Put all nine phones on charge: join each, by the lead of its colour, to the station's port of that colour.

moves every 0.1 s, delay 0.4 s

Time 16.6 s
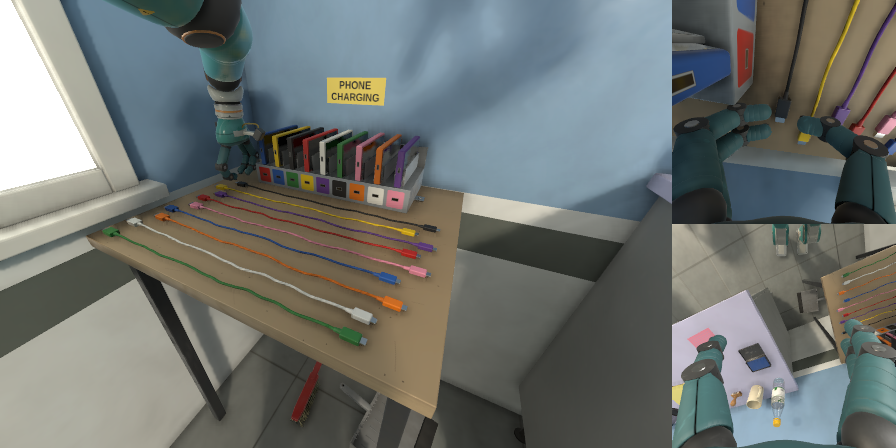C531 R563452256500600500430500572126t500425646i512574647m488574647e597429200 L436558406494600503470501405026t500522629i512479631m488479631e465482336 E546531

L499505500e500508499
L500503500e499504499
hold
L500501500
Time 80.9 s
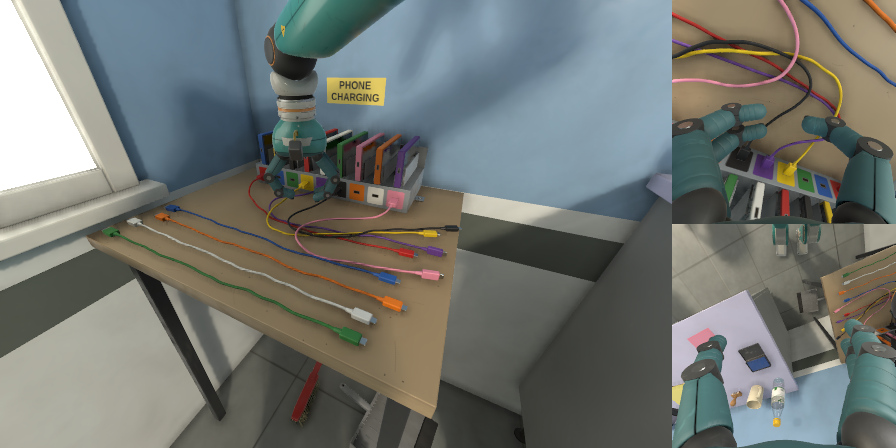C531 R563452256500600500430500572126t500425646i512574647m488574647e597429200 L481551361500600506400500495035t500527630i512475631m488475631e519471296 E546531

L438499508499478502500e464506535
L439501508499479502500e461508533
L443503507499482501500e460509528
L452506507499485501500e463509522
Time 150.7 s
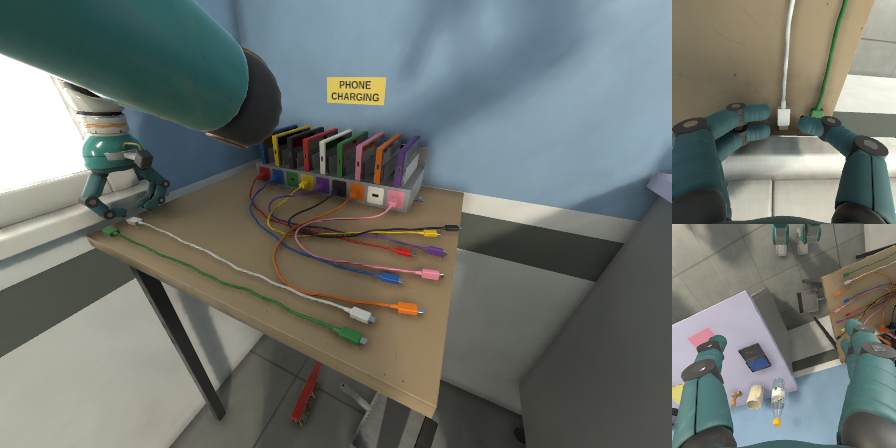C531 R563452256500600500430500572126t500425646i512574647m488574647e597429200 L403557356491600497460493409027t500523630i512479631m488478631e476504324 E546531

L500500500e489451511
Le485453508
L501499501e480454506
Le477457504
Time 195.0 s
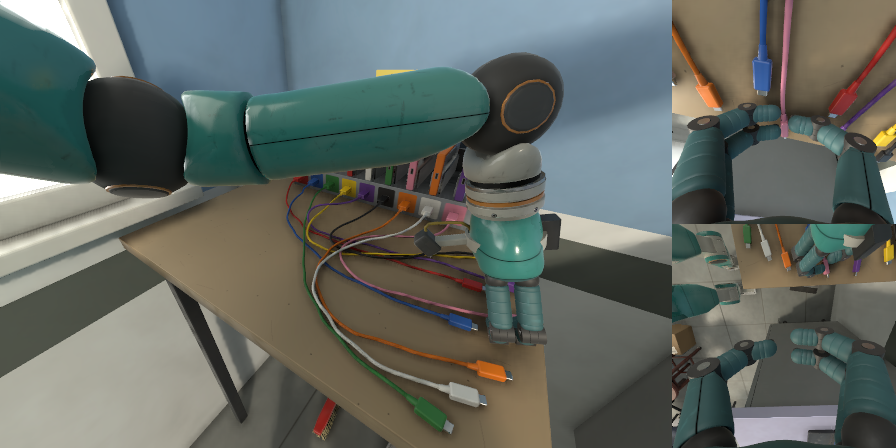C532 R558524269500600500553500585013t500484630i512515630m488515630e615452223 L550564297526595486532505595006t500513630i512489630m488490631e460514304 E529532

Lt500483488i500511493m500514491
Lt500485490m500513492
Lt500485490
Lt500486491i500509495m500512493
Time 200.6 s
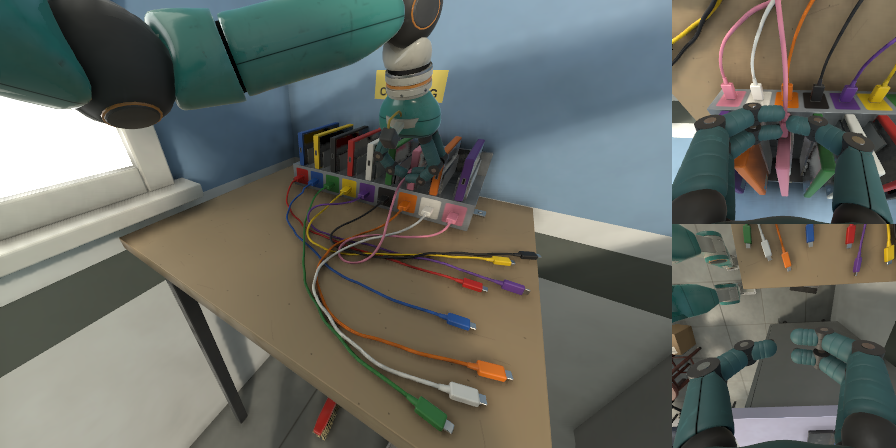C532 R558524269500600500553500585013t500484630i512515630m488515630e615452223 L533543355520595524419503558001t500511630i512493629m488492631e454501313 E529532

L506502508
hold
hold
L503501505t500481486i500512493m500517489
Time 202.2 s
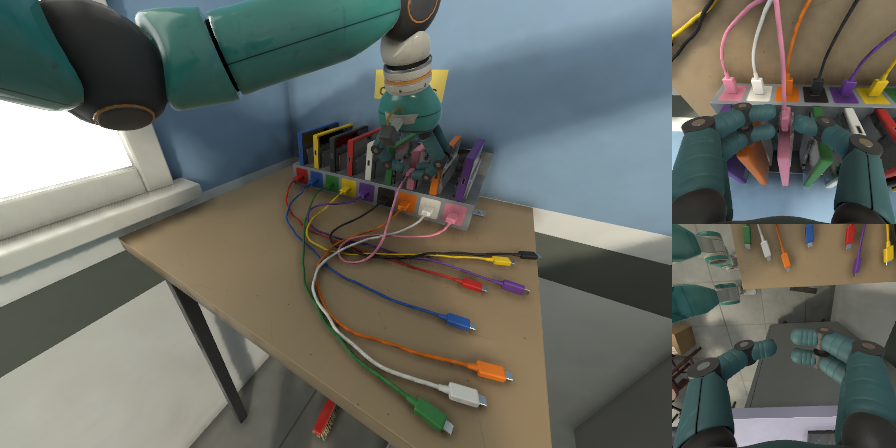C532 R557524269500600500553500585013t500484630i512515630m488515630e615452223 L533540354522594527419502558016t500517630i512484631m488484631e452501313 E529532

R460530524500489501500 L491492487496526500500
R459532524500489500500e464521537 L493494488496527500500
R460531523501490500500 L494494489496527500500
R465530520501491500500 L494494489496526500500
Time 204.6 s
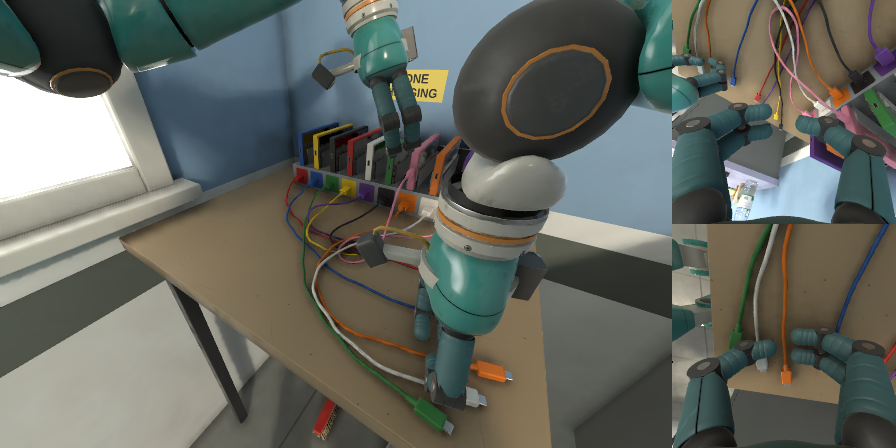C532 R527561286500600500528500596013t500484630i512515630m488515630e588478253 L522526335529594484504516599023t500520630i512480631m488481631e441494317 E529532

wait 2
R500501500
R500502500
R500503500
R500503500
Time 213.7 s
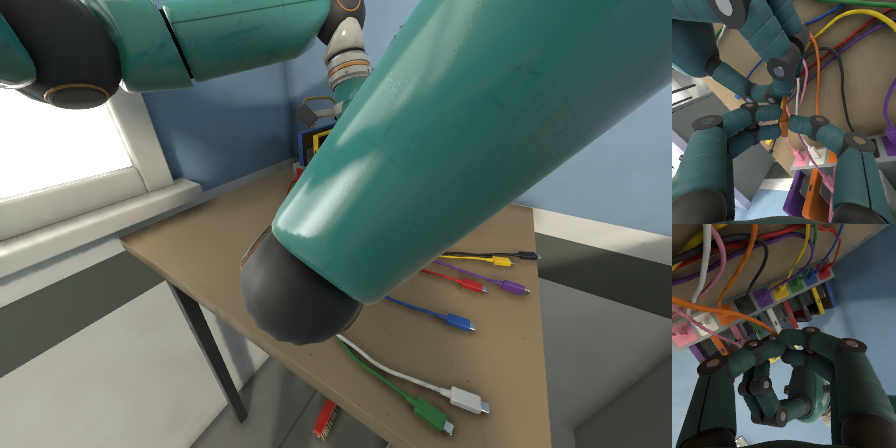C532 R505538335513520597410462520000t500492629i512503630m488504630e540467265 L514539334521590462482541589005t500512630i512491631m488491631e440497316 E529532

hold
Lt500485490
hold
hold
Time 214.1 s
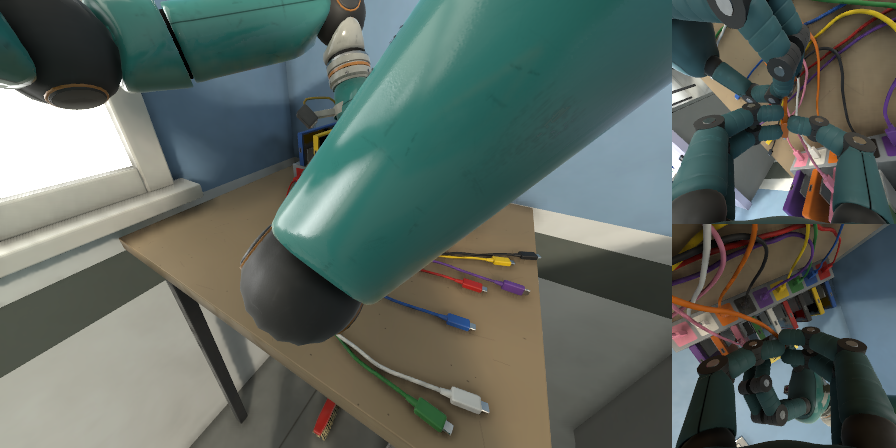C532 R505538335513520597410462520000t500492629i512503630m488504630e540467265 L514539334521590462482541589002t500511629i512492630m488492630e440497316 E529532

R500500499t500508494i500494496m500494496
R500500498t500502497i500501498m500501498
Rt500495500i500508500m500508500
Rt500493500i500511500m500510500
Rt500492501i500511501m500510501
R499500499t500497501i500505501m500504501
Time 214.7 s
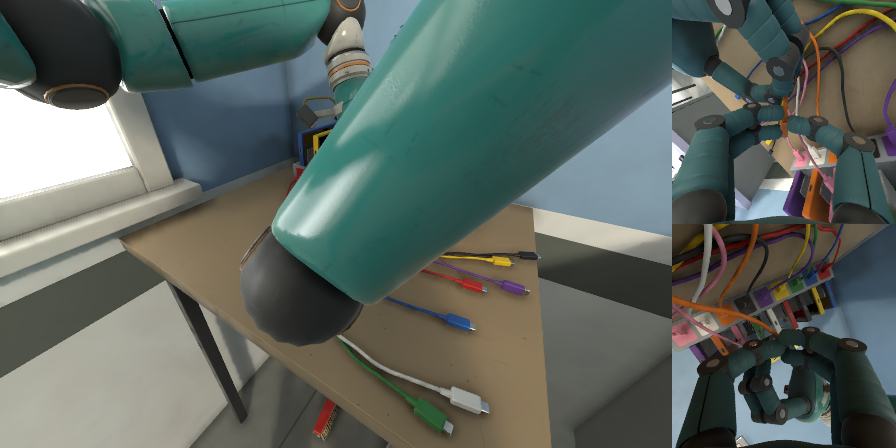C532 R505538335513520597410462520000t500492629i512503630m488504630e540467265 L514539334521590462482541589002t500511629i512493630m488491630e440497316 E529532

R499499496t500497500i500503500m500503500
R499498492i500501500
R499496486499500501500t500499500m500501500
R500495481498502502500
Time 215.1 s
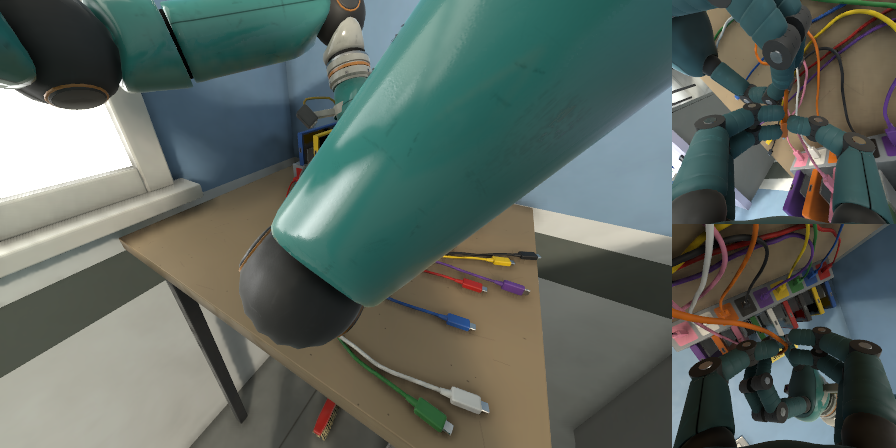C532 R505538335513520597410462520011t500486629i512514630m488513630e540467265 L514539334521590462482541589002t500511629i512493630m488491630e440497316 E529532

R502494476496507506500
R505493475493511510500e509491500
R510492477490514513500
R512491480489517515500
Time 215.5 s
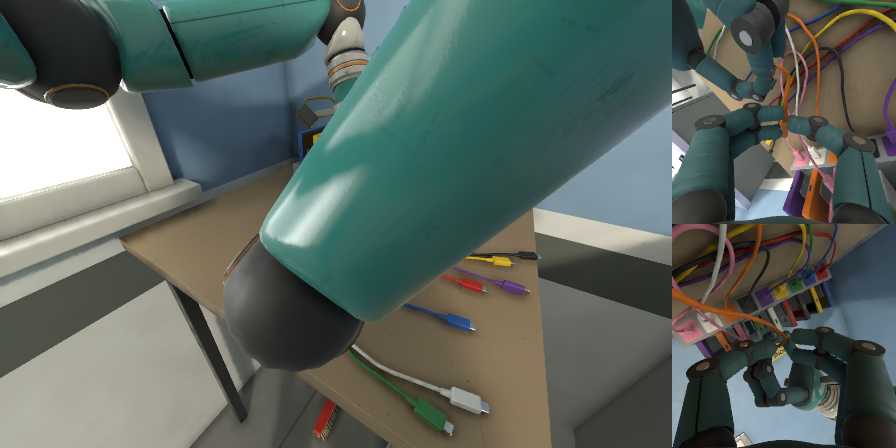C532 R505537329514522597411461522014t500484629i512515630m488515630e541465266 L514539334521590462482541589002t500511629i512493630m488491630e440497316 E529532

R513492483488518516500
R514493484488517516500
R514493485488517516500e524495497
R514493485488518515500e523496497 L501499500501499500500
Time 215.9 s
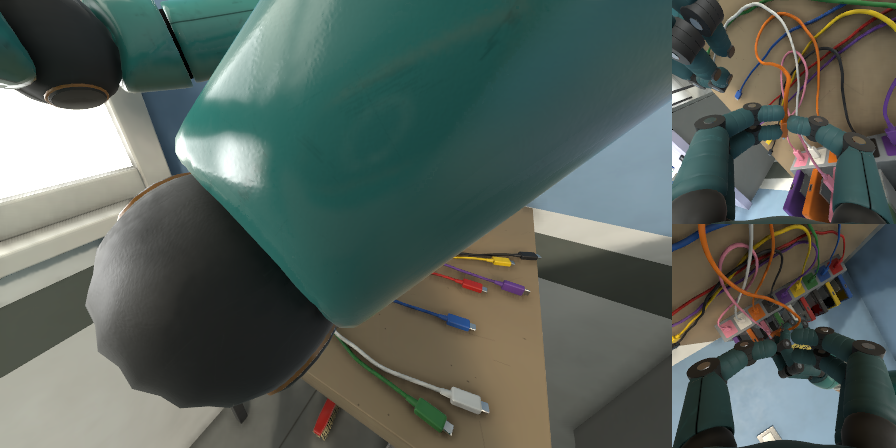C532 R508534319526536590423451541014t500484629i512515630m488515630e545462266 L514539334521590462482541589002t500511629i512493630m488491630e440497316 E529532

R514492485488518516500e525498496 L503499500502497500500
R514493485489517516500e527500494 L506499500504493501500
R515492485489517516500e527500492 L512498500507487502500
R515493485488517515500 L517498500509483502500
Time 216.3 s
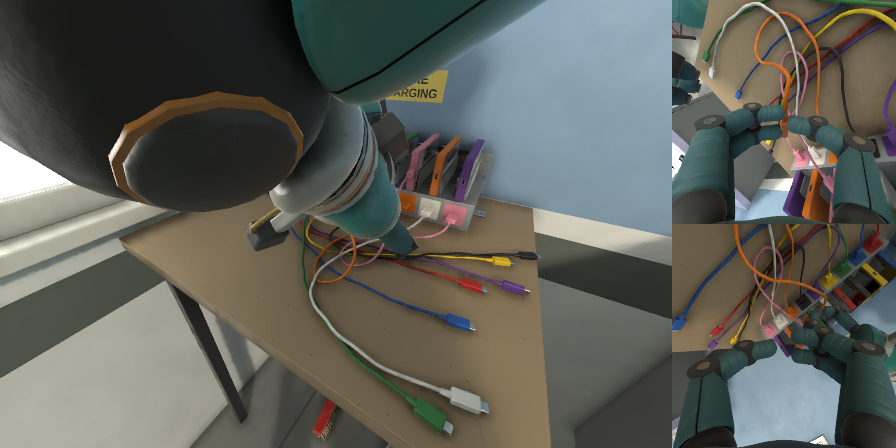C532 R514531312536559573451446568014t500484629i512515630m488515630e556460265 L514539334521590462482541589002t500511629i512493630m488491630e440497316 E529532

R515494485488518516500 L520498499511480503500
R515493486488518516500 L521497499512477503500
R516493486488517515500 L522497500513477503500
R516493485488517516500 L523498500513477503500
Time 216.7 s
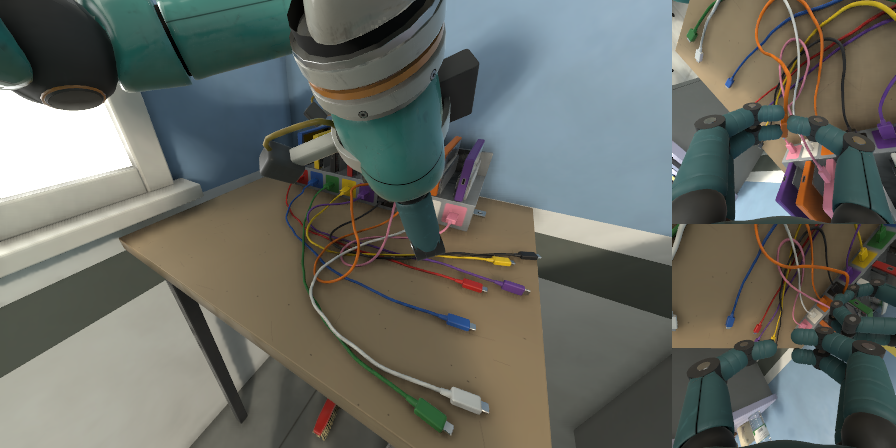C532 R522528303535581547489453588014t500484629i512515630m488515630e571460261 L519539335524594476465532588002t500511629i512493630m488491630e440497316 E529532

R516494485488517516500 L524499502512477503500
R516494485488517515500 L525502505512477503500
R514495487490516514500 L523506509509482502500
R511496489491513512500 L519508512506489501500
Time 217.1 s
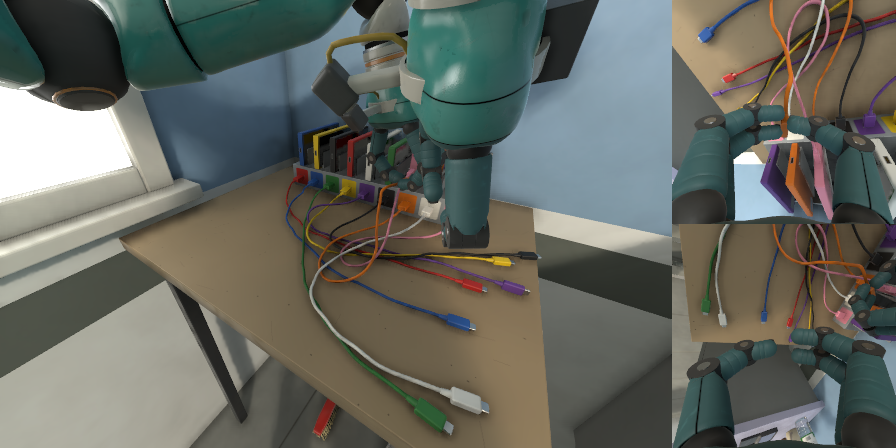C532 R527526297525593526519469593014t500484629i512515630m488515630e581462257 L527538335523597500439515578002t500511629i512493630m488491630e443497316 E529532

R508497492493509508500 L513509513503494501500
R505498495496506505500 L509508512
R502499498 L506506509
L504504506
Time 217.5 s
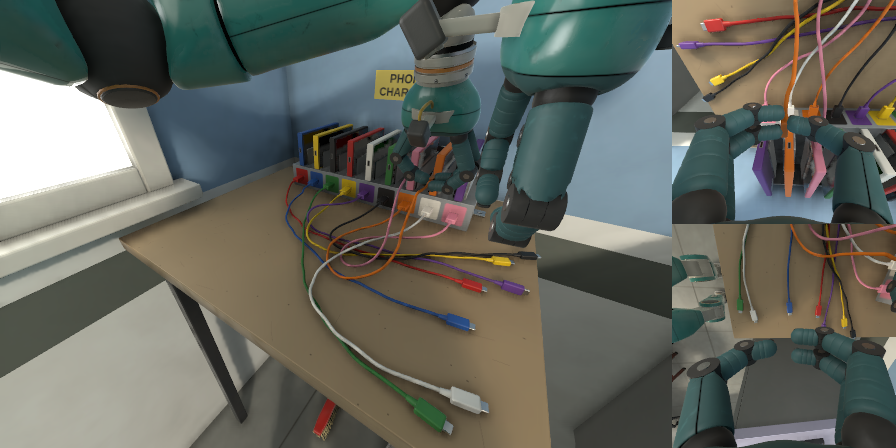C532 R533523290506600506547492588014t500484629i512515630m488515630e593465250 L538540339516596521418501557002t500511629i512493630m488491630e454496315 E529532

R500500500
L500501500
hold
hold
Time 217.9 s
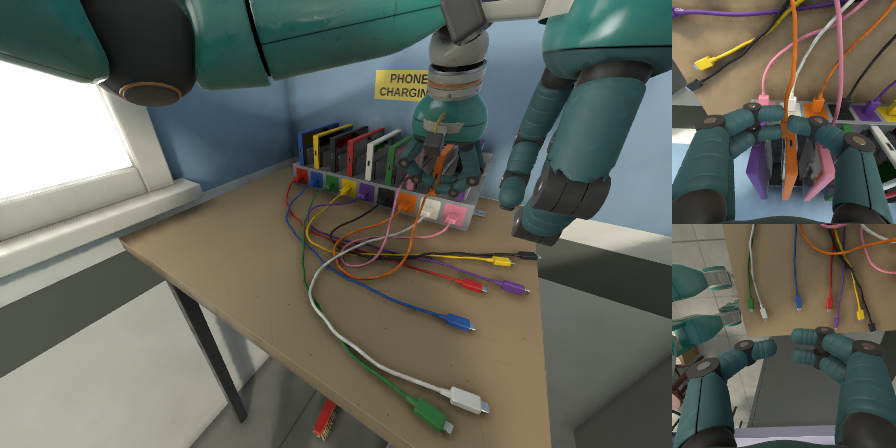C532 R535523288500600501553500585014t500484629i512515630m488515630e597467247 L541543344515596523416500555002t500511629i512493630m488491630e461496313 E529532

L499500502t500483488i500514492m500515491
L499500504t500480485i500516490m500517489
L498500507499500501500m500518489
L498499509t500480484
L500499508499501501500m500518488
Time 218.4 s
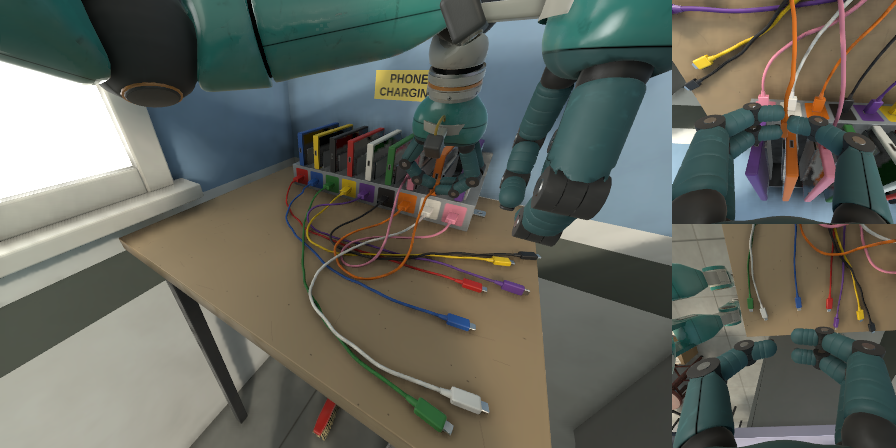C532 R535523288500600501553499585014t500484629i512515630m488515630e597467247 L542543344515596523416500555002t500511629i512493630m488491630e461496313 E529532

L502500507
L503500505
L503500504
L502500503
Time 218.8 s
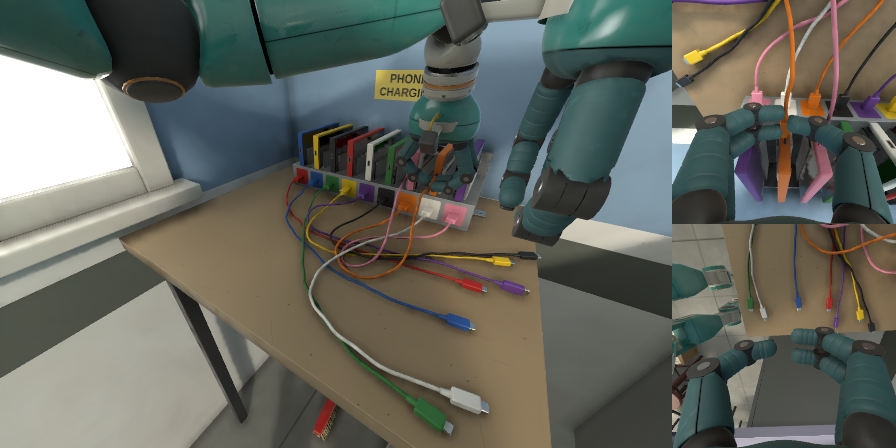C532 R535523288500600501553499585014t500484629i512515630m488515630e597467247 L541543347514596522416500555001t500511629i512493630m488491631e461495313 E529532

R500500500 L502500503
hold
hold
L501500503
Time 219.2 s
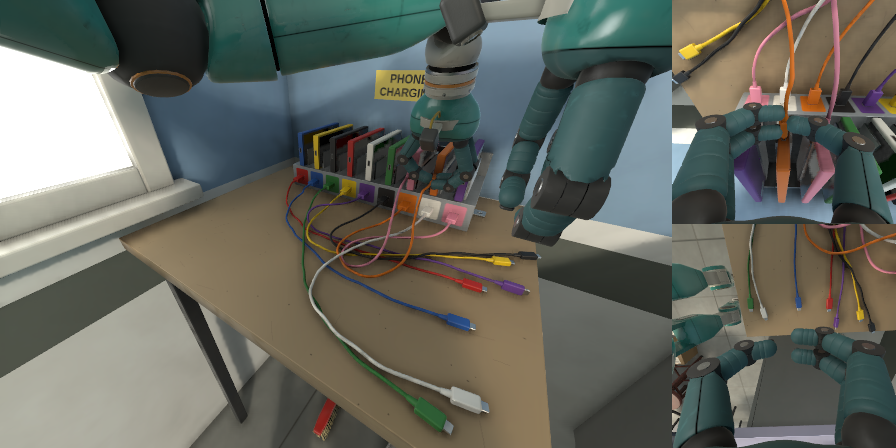C532 R535523288500600501553499585014t500484629i512515630m488515630e597467247 L542543349514597522417499556001t500511629i512493630m488491631e463494313 E529532

L501500504
L502500505501500499500
L503500506502499498500
L503500507
L503500508502500499500
L504500508
hold
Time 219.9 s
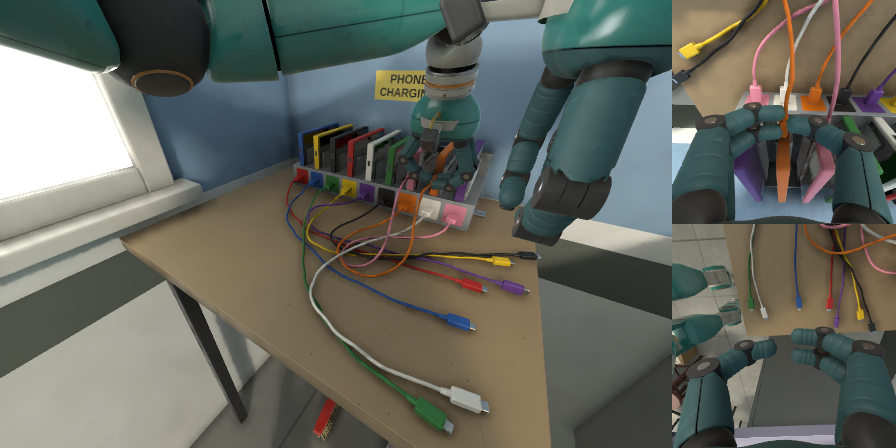C532 R535523288500600501553499585014t500484629i512515630m488515630e597467247 L542543349514597522417500556001t500511629i512493630m488491631e464494313 E529532

L503500507
hold
hold
L501500503
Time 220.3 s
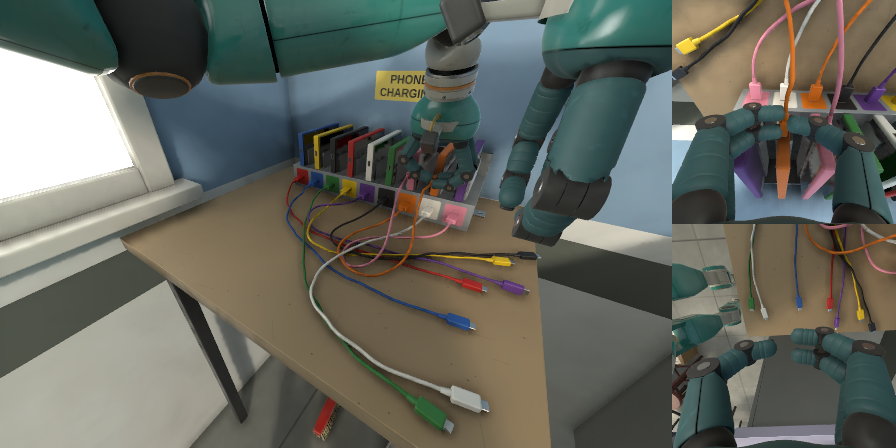C532 R535523288500600501553499585014t500484629i512515630m488515630e597467247 L543543350515596524417499555001t500511629i512493630m488491631e463494314 E529532

L500500502t500485489i500511493m500513492
L500500501t500497496i500500498m500502497
Lt500505500i500492501m500494500
L500500501t500506500i500491501m500493500
L500499500t500506501i500492501m500493500
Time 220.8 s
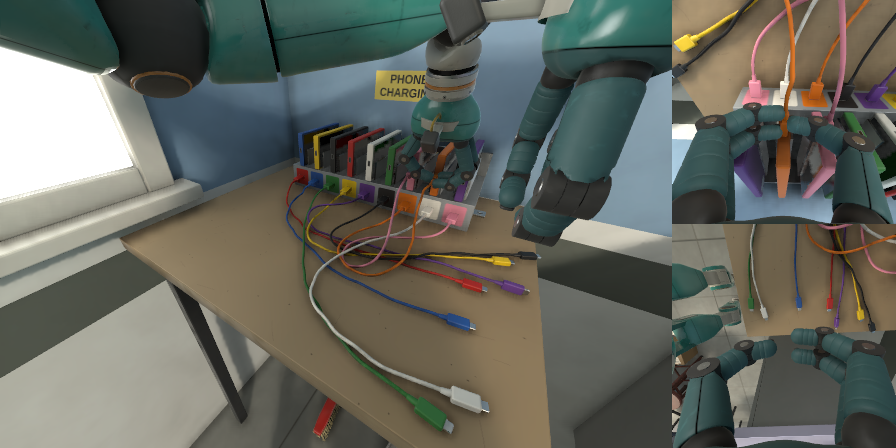C532 R535523288500600501553499585014t500484629i512515630m488515630e597467247 L543543350516596524417499555001t500511629i512493629m488491631e463494313 E529532

L499497499t500505501i500496501m500496500
L498493498t500504501i500499500m500499500
L495486494t500503501i500501500
Rt500496500i500504500m500504500 L492480489500501500500t500504500i500497500m500497500
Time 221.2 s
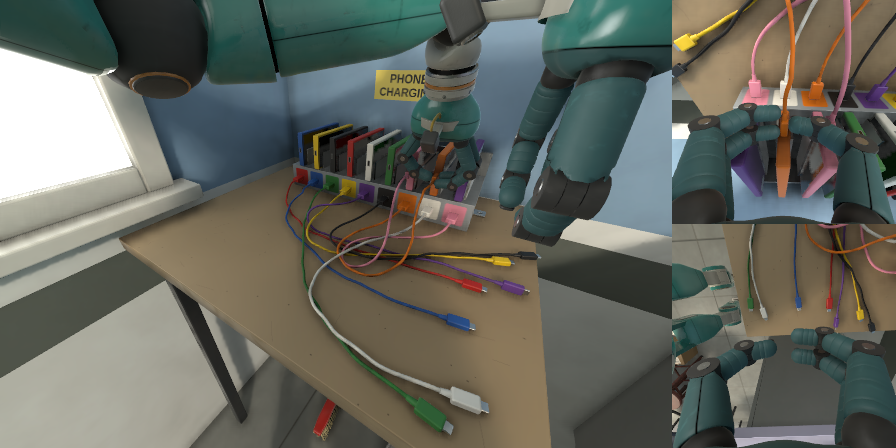C532 R535523288500600501553499585014t500484629i512515630m488515630e597467247 L543543350516596525417500555011t500515629i512486630m488486630e463494313 E529532

R500504499 L488479485499506500500t500502500
R499509497500499500500i500503500m500503500 L484480483498512499500
R498516495500497500500e501506499 L483486486497518499500
R497522493500496500500e501509499 L484491490497522498500
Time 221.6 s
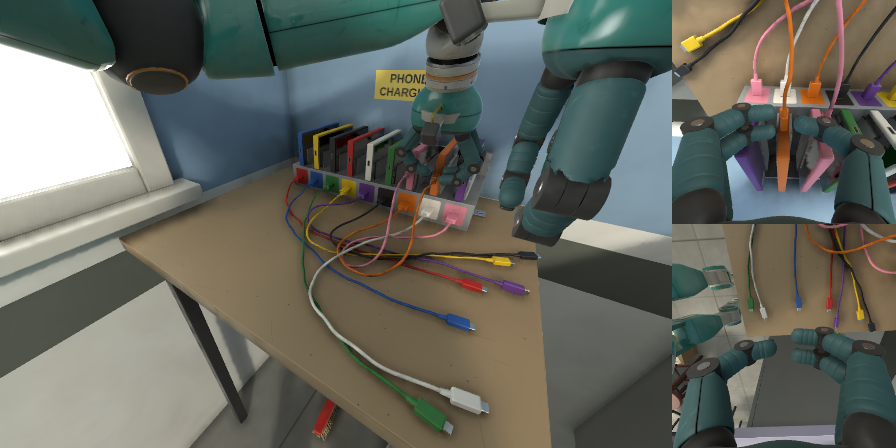C532 R535523288500600501553499585014t500484629i512515630m488515630e597467247 L541538348516596525417500555018t500519630i512484630m488484630e460493315 E529532

R496527491499495500500 L485494493497524498500
R496530490499494500500 L486495495496525498500
R497530491500495501500 L487494495496524498500
R497531490500495501500 L487496495496524499500
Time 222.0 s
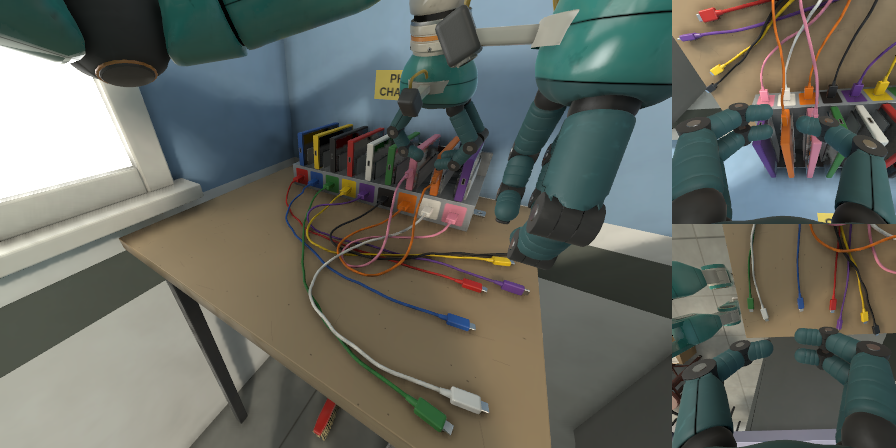C532 R535527287500600501551499586021t500480629i512518630m488518630e597469247 L536531342521596519427502569023t500521630i512481631m488481630e453492316 E529532

R496531490500495500500 L488495495497524499500
R496529491500495500500 L488496495497523498500
R496525491500495500500 L489496496497521498500
R498520493500496500500 L491497497497517499500
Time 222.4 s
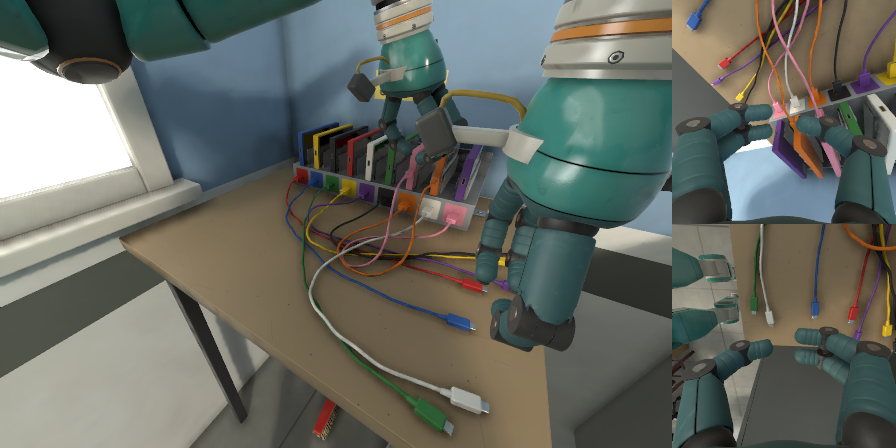C532 R533539283500600500545500590021t500480629i512518630m488518630e598476246 L529529339528596505457508590023t500521630i512481631m488481630e443492317 E529532

R499514496 L493498498498512500500
R499510497500499500500 L496499498499507500500
hold
L500500500500501500500
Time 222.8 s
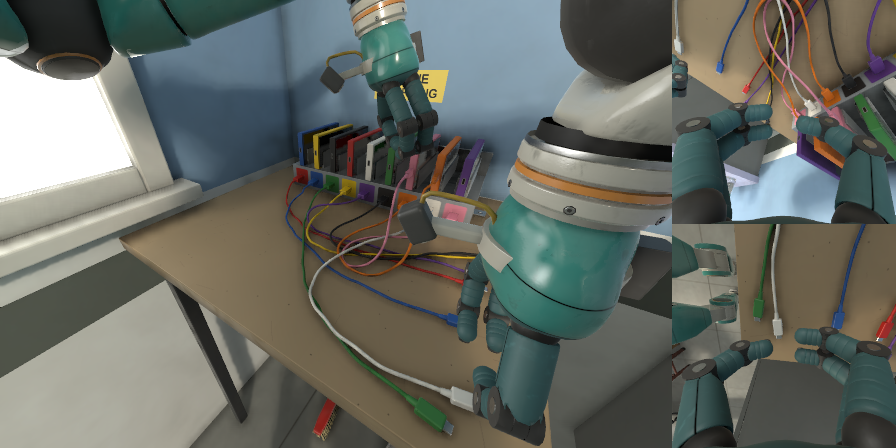C532 R532552278500600499537501593021t500480629i512518630m488518630e597483245 L524527336530595490491514599023t500521630i512481631m488481630e439491318 E529532

hold
R500500500 L500500500
hold
R502503499
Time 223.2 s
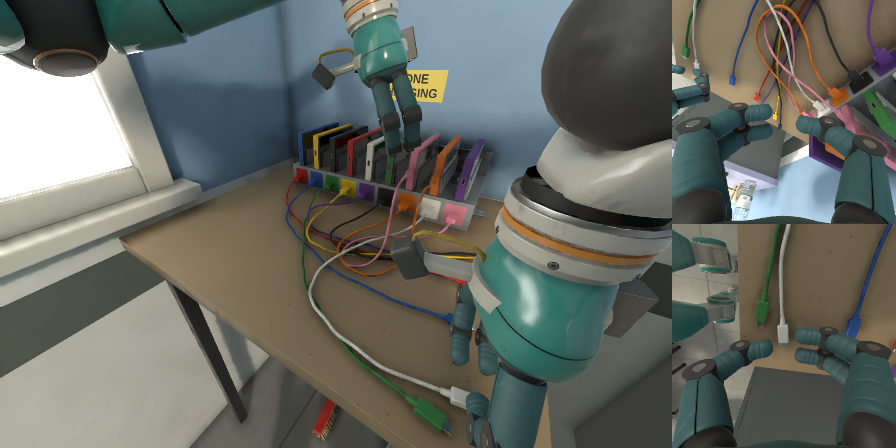C532 R531557277500600499535501594021t500480629i512518630m488518630e597486244 L522526335529594484503516599023t500521630i512481631m488481630e439490318 E529532

R503507498
R503512498
R503514499e501504498
R504511505501499500500
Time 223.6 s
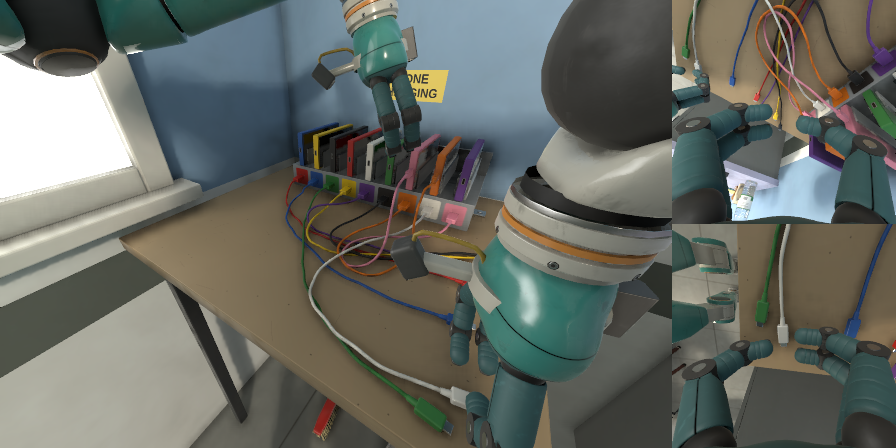C532 R531557277500600500535501594021t500480629i512518630m488518630e597486244 L522526335529594484504516599023t500521630i512481631m488481630e439490318 E529532

R504506512501498499500
R504503515500498500500
R503501516500498500500
R495501513500498500500
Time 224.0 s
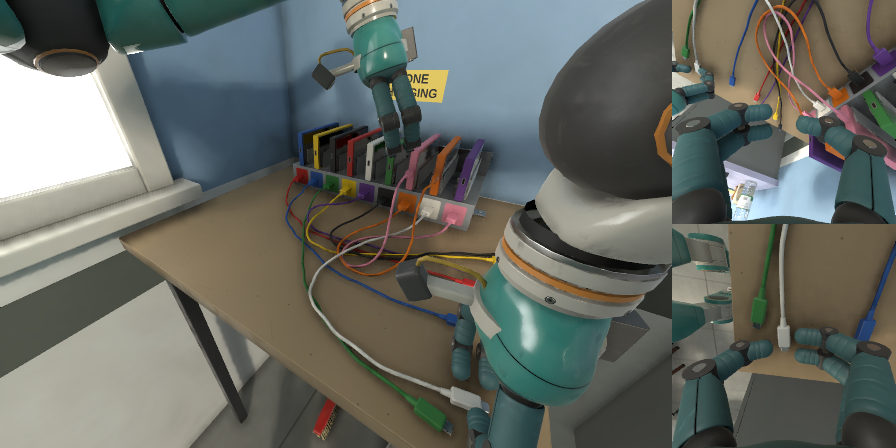C532 R533562276500600499535501594021t500480629i512518630m488518630e597488243 L522526335529594484504516599023t500521630i512481631m488481630e439490318 E529532

R487500510t500502500
R482500509t500504499i500498499m500498499
R480500508t500507497i500495498m500495498
R482501507t500509496i500493497m500493497
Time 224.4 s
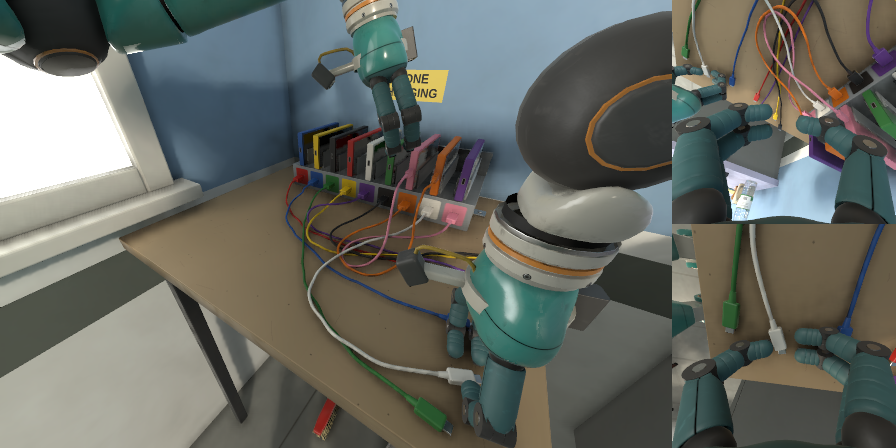C532 R534563283500600500532500595021t500480629i512518630m488518630e596488244 L522526335529594484504515599023t500521630i512481631m488481630e439490318 E529532

R485500507t500499500i500500501m500500501
R490500505t500496503i500501502m500502502
R494500503t500495503
R497500501i500501501
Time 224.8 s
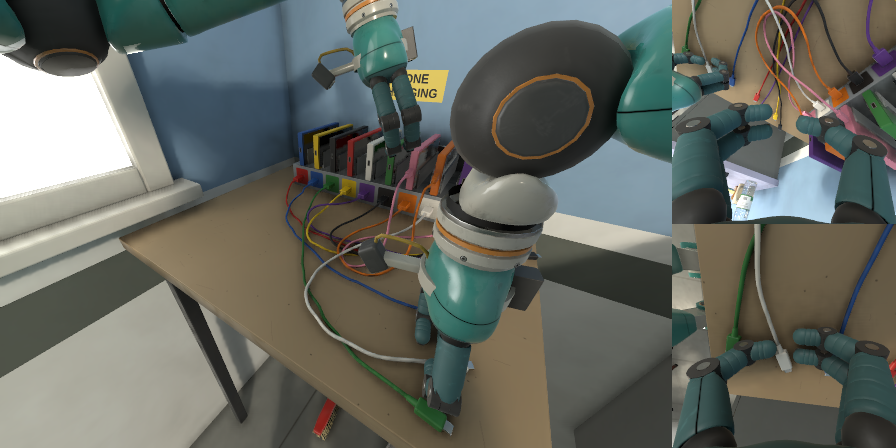C532 R526563287500600500531500595013t500485628i512516629m488515629e589490249 L522526335529594484504515599023t500521630i512481631m488481630e439490318 E529532

hold
hold
R497501500500497500500
R494501499500494500500
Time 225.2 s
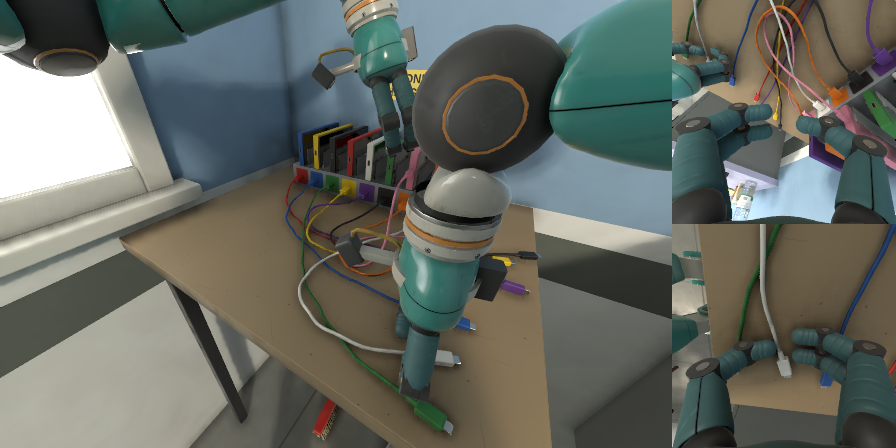C532 R522563289500600500532500595015t500483629i512515631m488516630e585490251 L522526335529594484504515599023t500521630i512481631m488481630e439490318 E529532

R490501498500490500500
R487502497500488500500
R489502498500490500500
R493502499500494500500
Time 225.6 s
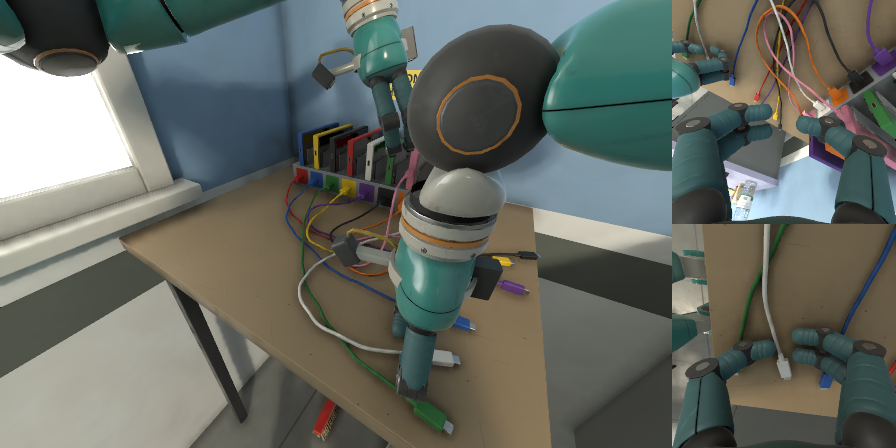C532 R521563289500600500529500596016t500483629i512516631m488516631e584490252 L522526335529594484504515599023t500521630i512481631m488481630e439490318 E529532

R496502499500497500500i500501500
hold
hold
Rt500499501
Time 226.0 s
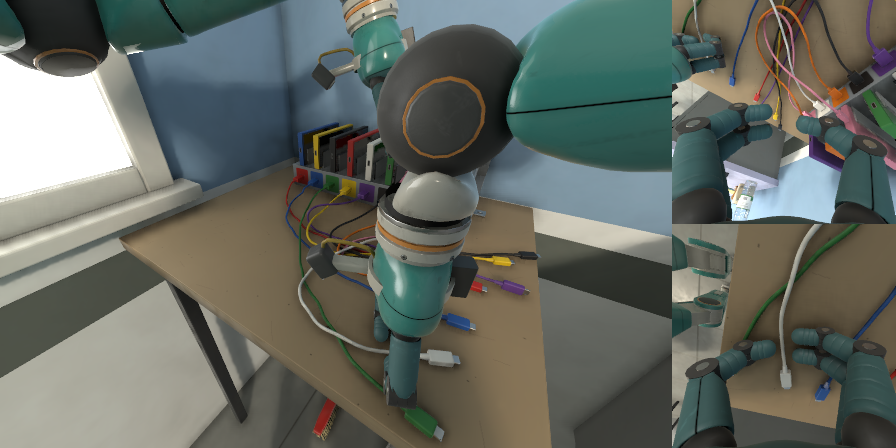C532 R517564288500600500514500599015t500483629i512516630m488516630e581490253 L522526335529594484504516599023t500521630i512481631m488481630e439490318 E529532

hold
Ri500501501
R501502500t500503501i500497501m500496501
Rt500504501i500496501
Rt500504500i500495500m500495500
Rt500504500i500495500m500495500
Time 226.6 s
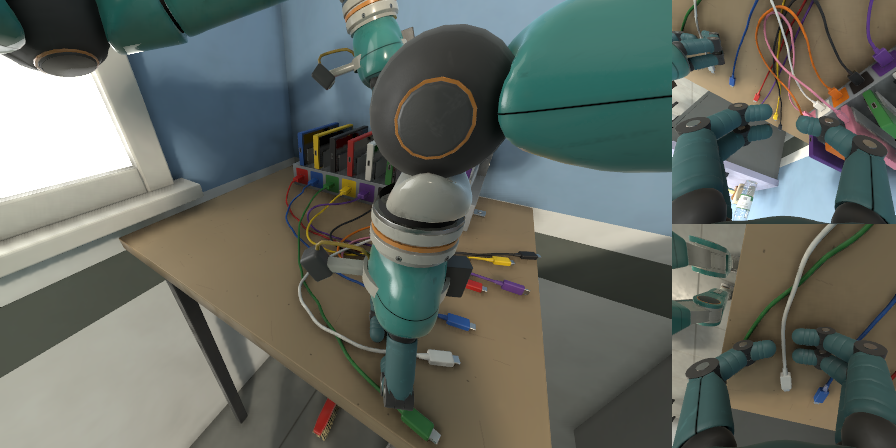C532 R516564288500600500512500599015t500483629i512516630m488516630e580490254 L522526335529594484504516599023t500521630i512481631m488481630e439490318 E529532

Rt500503500i500495500m500495500
Rt500503500i500495500m500495500
Rt500503500i500495500m500495500
Rt500503500i500495500m500495500
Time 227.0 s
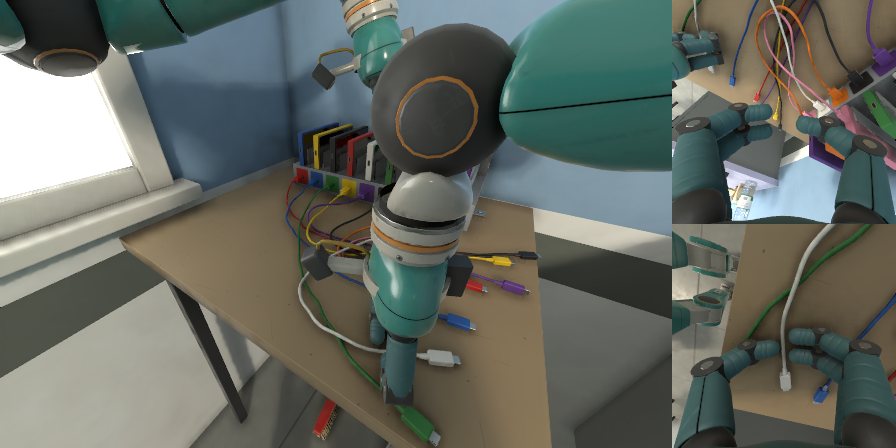C532 R516564288500600500512500599008t500487629i512512630m488512630e580490254 L522526335529594484504516599023t500521630i512481631m488481630e439490318 E529532

Rt500504500i500495500m500495500
Rt500504500i500495500m500495500
Rt500499500i500495500m500495500
Rt500502499i500498499m500498499
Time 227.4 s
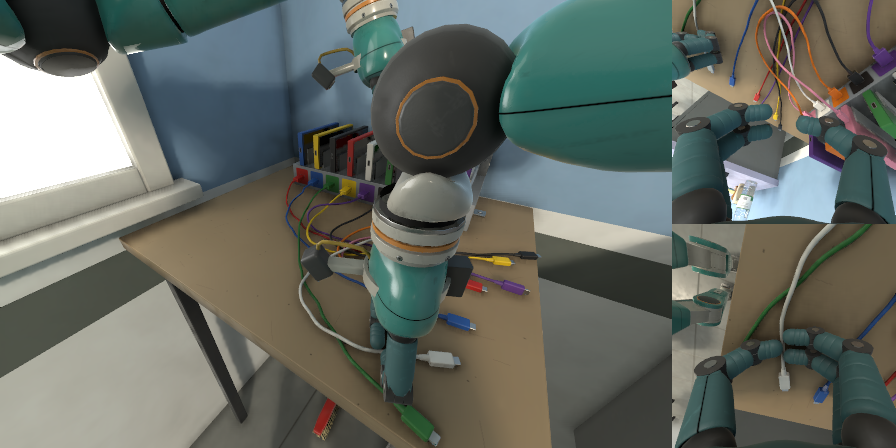C532 R516564288500600500512500599000t500490629i512507630m488506630e580490254 L522526335529594484504515599023t500521630i512481631m488481630e439490318 E529532

Rt500505497i500496497m500497497
Rt500507496i500496497m500496497
hold
hold
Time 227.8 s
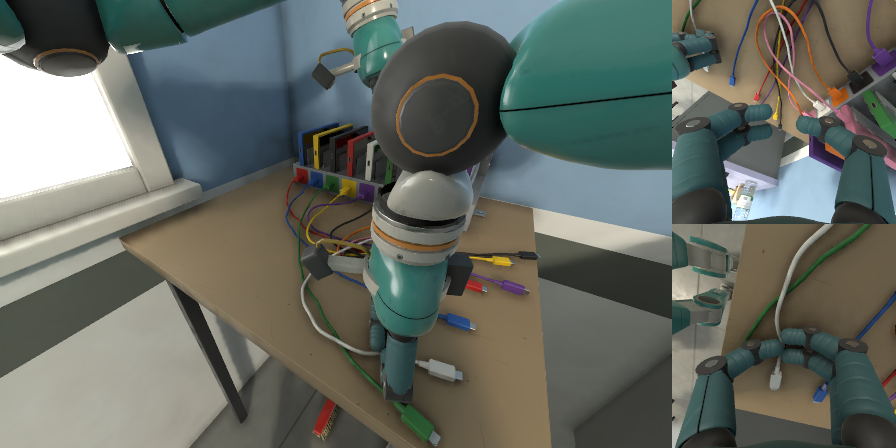C532 R516563288500600500512500599000t500490630i512504631m488503631e580490254 L522526335529594484504516599023t500521630i512481631m488481630e439490318 E529532

hold
hold
hold
R501500500t500507496i500495497m500496497
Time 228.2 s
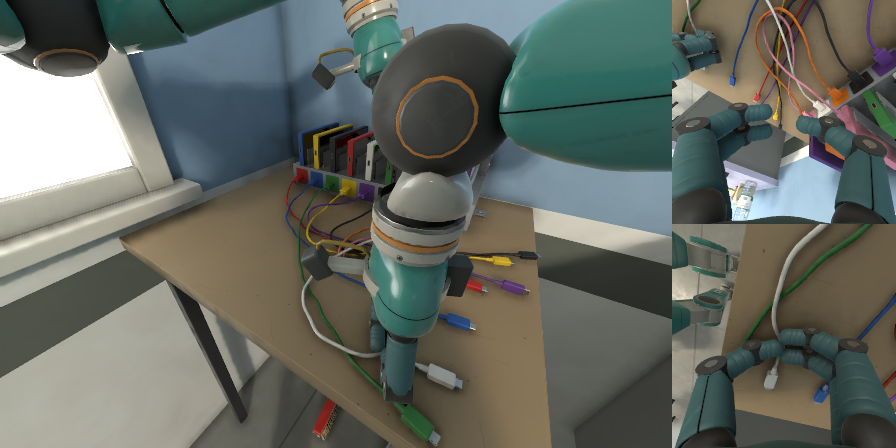C532 R516564288500600500512500599000t500491629i512504630m488503630e580490254 L522526335529594484504516599023t500521630i512481631m488481630e439490318 E529532

R501497500t500510495i500492496m500493496e501495501
R501492500t500510494
R500486500 L500500500
R498477503503497497500i500492495
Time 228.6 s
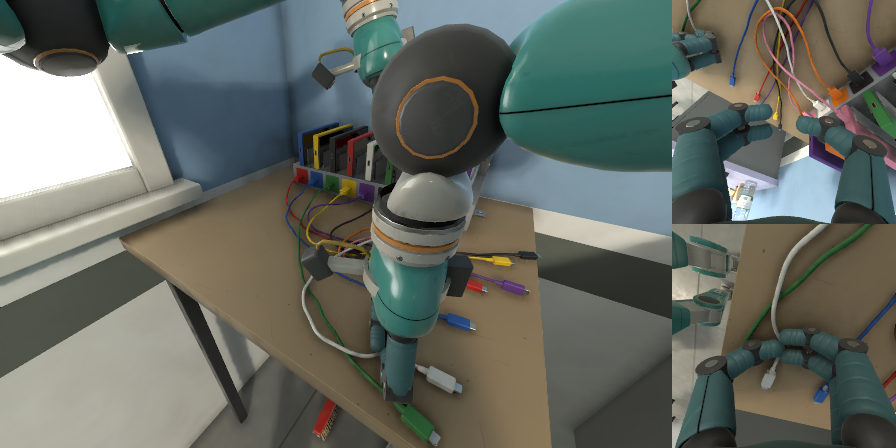C532 R516564288500600500512500599000t500491629i512504630m488503630e580490254 L522526335529594484504515599023t500521630i512481631m488481630e439490318 E529532

R497469508506494493500
R494474514509491489500
R493483518512488485500
R493490519514486483500
